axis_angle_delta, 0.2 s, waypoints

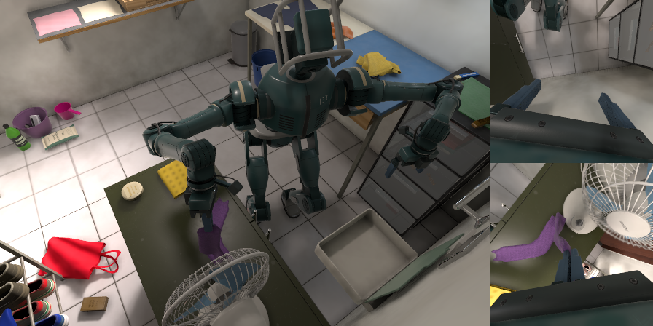R 502 -382 1060, 39 -3 -92, 89 -24 39, 3. L 359 312 919, 0 0 -100, 0 100 0, 110. Base. Camera 836 -346 1754, -59 11 -80, 19 98 -1

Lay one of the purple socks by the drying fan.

right position: -4.2 0.5 -2.9; rotation: 0.34 0.93 0.11 5.3; gripper: 0.4
left position: 0.0 0.0 0.0
base: 0.0 0.0 0.0
